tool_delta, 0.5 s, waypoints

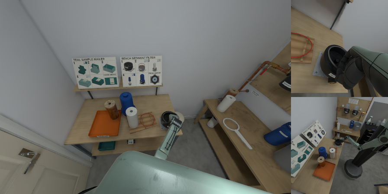R 243 882 484, 0 100 0, 28 0 96, 0, tips 22 46 128, 25 65 131, 8 54 75, -13 51 67. Base. Head -75 46. Camera 1020, 0 72 70, 100 0 0

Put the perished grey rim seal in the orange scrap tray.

R499500328500500500500t501504498i501496497m500500500r500500500 E501500
